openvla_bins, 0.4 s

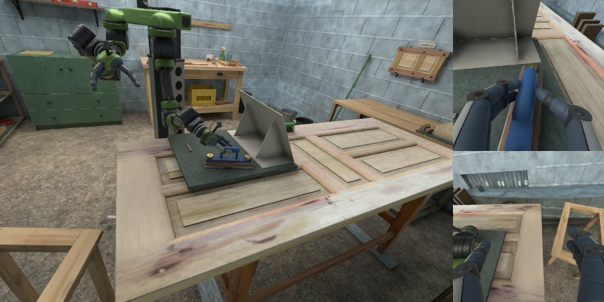R -403 -243 761, 36 88 -30, -85 19 -48, 124, tips 0 -71 146, 12 70 147, -12 70 146. L 11 -7 946, 75 45 48, 19 54 -82, 24, tips 0 19 143, 12 -20 146, -12 -23 147. Base. Camera 1373, 10 -86 -51

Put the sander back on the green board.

128 128 128 128 128 128 251 128 128 128 128 128 128 128 128 128 128 128 128 128 128 128 101 128 139 130 128 117 129 128 122 129 128 128 128
